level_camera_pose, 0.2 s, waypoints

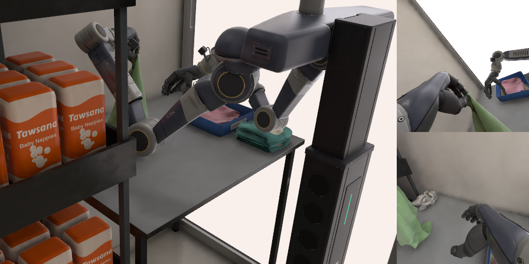R -56 608 1562, -39 80 -46, -80 -5 60, 74, tips 15 3 125, 21 91 126, 4 93 125, -12 93 122, -27 91 109. L -183 408 1380, 19 80 57, -26 60 -76, 0, tips 15 -45 121, 21 -58 125, 4 -56 124, -13 -53 122, -28 -55 109. Base. Camera 1560, 2 44 90, 100 -6 0
R486652640461580454420495560074t500500500i500500500m500500500r500500500l500500500 L454602595519580557474560424000t500500500i500500500m500500500r500500500l500500500 B500500500

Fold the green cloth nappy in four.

R487650641459573445418496557070t500502500m500499500l499503499 L457597596526578558469563429000t502489495i499509497m500502499
